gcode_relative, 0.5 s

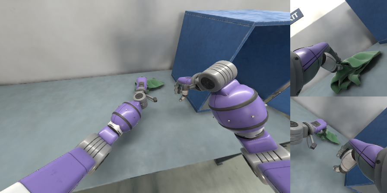R 523 -173 962, 7 1 -100, 99 14 7, 33, tips 15 22 124, 21 71 125, 4 71 125, -13 71 122. L 730 10 876, 74 1 -67, -67 0 -74, 0, tips 15 -36 125, 21 -51 126, 3 -50 127, -13 -47 122. Base. Head 0 45. Camera 172 0 1304, 71 0 -71, 0 -100 0

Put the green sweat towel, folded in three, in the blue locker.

T1 G91 G1 X0.0 Y0.0 Z0.0 A0.0 B0.0 C0.0 S33.9
T2 G91 G1 X-5.7 Y1.3 Z29.1 A-0.5 B2.1 C0.0 S0.0
